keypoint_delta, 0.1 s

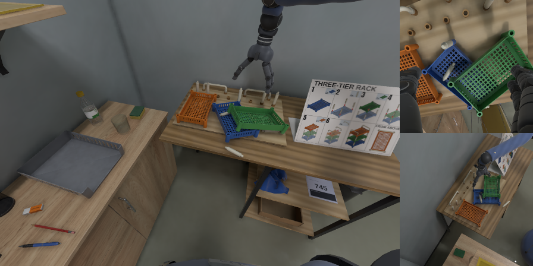R 257 411 741, -5 100 -1, 81 4 -59, 152, tips 0 -93 176, 15 90 178, -15 90 178. Base. Camera 629, 0 72 69, 100 0 0

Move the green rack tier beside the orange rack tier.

R516501489504500509471498469t500500500i500500500m500500500 B500500500
